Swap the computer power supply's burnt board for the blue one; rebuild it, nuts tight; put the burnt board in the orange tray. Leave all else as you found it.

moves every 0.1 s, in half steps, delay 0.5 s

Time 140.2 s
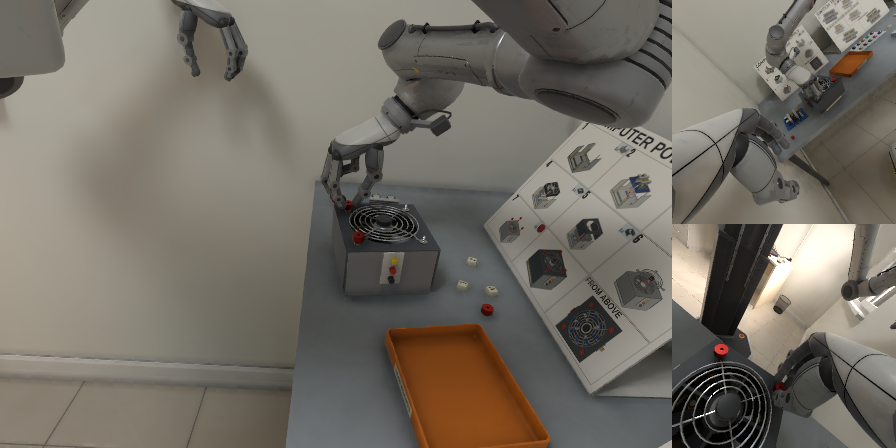C530 R514585410495600500402496480010t516537634i526564635m506562635r489546560e555510333 L447544456500600500401500510049t513482634i525416635m506416635r489416631e356542432

R500498496498460498500t499509497
Rt499508498i499497499m501498500
R502500496500498498500t498506498
Rt498507498
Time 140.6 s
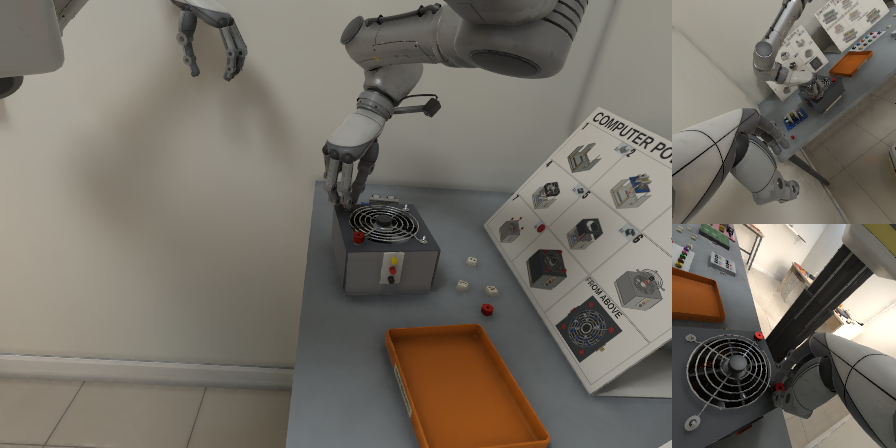C530 R514585410496600497441495419009t516537634i526563635m506561634r489546560e545506353 L447544456500600500401500510049t513482634i525416635m506416635r489416631e356542432

R502498496500502500500t499506498
R502496496500516500500t500502499i500499499m500499499
R502494496500536500500t500499500i500501500m499500500
R502494496500566500500m500501500
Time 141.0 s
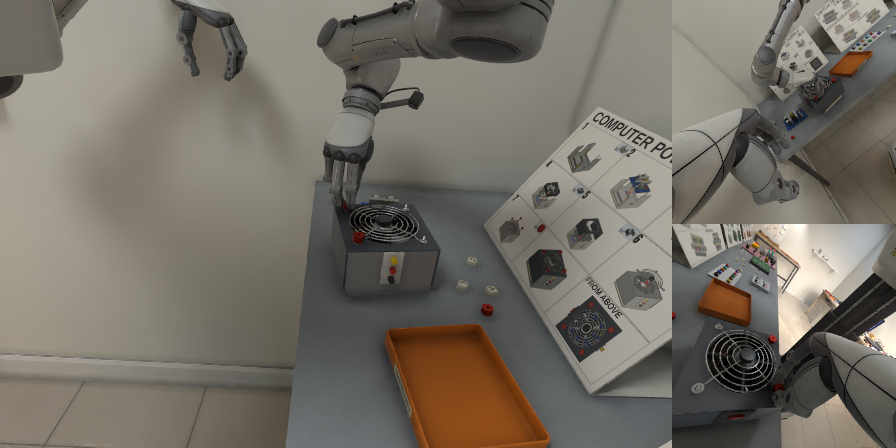C530 R514584410498600496463495407010t516536634i525563635m507561635r489546560e541504359 L447544456500600500401500510049t513482634i525416635m506416635r489416631e356542432

R502496496502592500500i500502500m500501500
R500498496502606500500t500499500i500502500m500501500e549516424
R500498496502608502500t499497500i500504500m500503499
R500496498502608502500t499495500i500505500m500507499r500499503
